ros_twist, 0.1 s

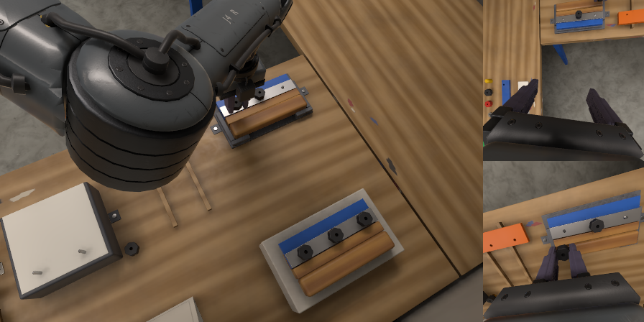R 414 -337 951, 1 0 -100, 100 -5 1, 24. L 529 -16 1107, 13 -39 -91, -96 18 -21, 94. Base. Camera 225 -660 1552, 21 30 -93, 89 -46 5

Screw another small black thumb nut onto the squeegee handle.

right_twist: {linear: {x: 0.023, y: 0.077, z: -0.056}, angular: {x: 0.01, y: -0.01, z: 0.97}}
right_gripper: {position: 0.000}
left_twist: {linear: {x: 0.000, y: 0.000, z: 0.000}, angular: {x: 0.00, y: 0.00, z: 0.00}}
left_gripper: {position: 0.094}
cmd_vel: {linear: {x: 0.000, y: 0.000}, angular: {z: 0.00}}
